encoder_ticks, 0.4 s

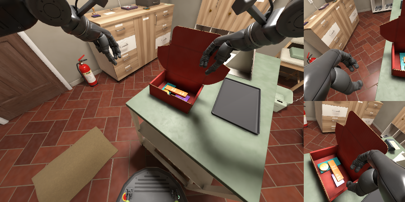R joints 115 59 -73 115 84 -82 63, 495 -200 229, 0 26 -97, 100 0 0, 31, tips 15 24 124, 24 70 125, 6 70 125, -10 40 66, -21 39 60. L joints 135 47 -104 103 91 -64 64, 556 148 231, 0 -26 -97, -100 0 -1, 31, tips 15 -23 125, 24 -70 125, 6 -70 126, -10 -41 66, -21 -39 59. Torso joints 170. Base. Head 0 41. Camera 166 -2 444, 62 1 -78, 1 -100 0
3355,2721,1215,3357,3009,1114,2764,31,15,24,124,24,70,125,6,70,125,-10,40,66,-21,39,60,3588,2580,862,3216,3085,1318,2772,31,15,-23,125,24,-70,125,6,-70,126,-10,-41,66,-21,-39,59,170,0,0,2048,2051,2515

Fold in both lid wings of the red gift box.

3355,2716,1214,3354,3007,1114,2765,31,15,24,124,24,70,125,7,70,125,-10,40,67,-21,40,59,3587,2580,861,3214,3086,1319,2770,32,15,-23,125,24,-70,125,6,-70,126,-10,-41,66,-21,-39,60,170,33,55,1947,2050,2515
